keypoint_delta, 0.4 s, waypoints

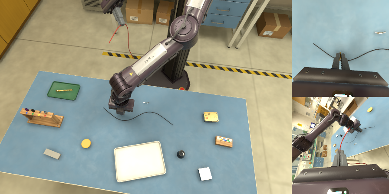R -97 552 670, 40 48 -78, -66 74 12, 1. L -107 857 385, -9 100 5, 99 9 -12, 6. Camera 895, 1 88 48, 100 -2 0

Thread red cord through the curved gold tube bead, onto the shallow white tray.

R513507465492501497498494496 L534410462438488539450477543
